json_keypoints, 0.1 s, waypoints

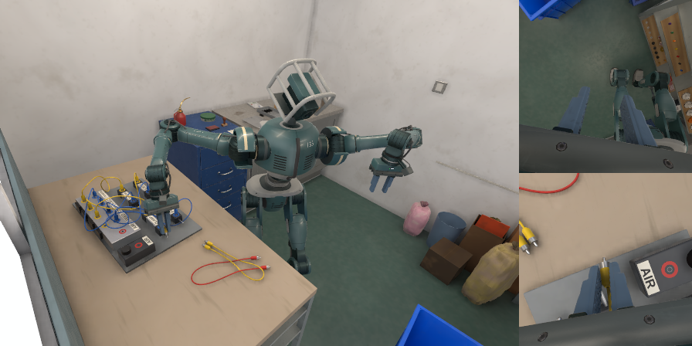R 308 -532 92, 36 8 -93, 43 -90 9, 12. L 363 262 257, -2 -2 -100, -17 -99 3, 40. Base. Camera 1095 -415 817, -82 23 -52, 21 97 8
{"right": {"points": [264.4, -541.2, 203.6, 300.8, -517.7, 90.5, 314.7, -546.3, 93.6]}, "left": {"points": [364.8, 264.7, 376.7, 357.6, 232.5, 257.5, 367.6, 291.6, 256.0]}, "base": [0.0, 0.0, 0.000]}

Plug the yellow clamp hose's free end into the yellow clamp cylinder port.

{"right": {"points": [235.6, -545.3, 265.5, 246.9, -553.1, 145.9, 258.9, -568.6, 149.7]}, "left": {"points": [366.3, 264.0, 377.0, 357.9, 232.0, 257.8, 368.6, 291.0, 256.3]}, "base": [0.3, 0.5, 0.000]}
